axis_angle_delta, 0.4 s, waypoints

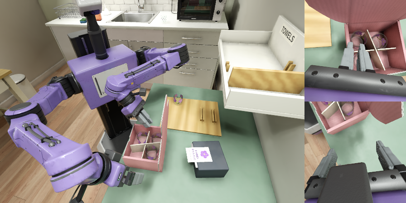R 615 -178 949, -9 42 -90, 87 47 14, 94. L 461 3 895, 57 29 -77, 47 -88 2, 14. Base. Camera 838 -204 1418, -62 39 -68, 58 82 -6

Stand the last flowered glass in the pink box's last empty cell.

right position: 0.0 0.0 0.0
left position: -2.1 9.2 -1.7; rotation: -0.21 0.20 -0.96 29.3; gripper: 2.0
base: 0.0 0.0 0.0
